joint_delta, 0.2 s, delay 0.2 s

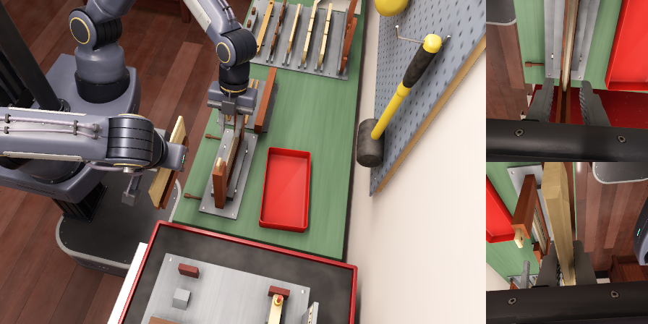R joints 44 15 54 98 -6 72 100, 416 -183 300, -1 44 -90, -100 -1 0, 14. L joints -16 41 13 82 -16 61 124, 504 -10 212, 0 -25 -97, 100 1 0, 30. Torso joints 528. Base. Camera 650 -566 972, -10 52 -85, 97 23 3

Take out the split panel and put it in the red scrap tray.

R500499500500500500500486 L512578469551485366493500 B500500500
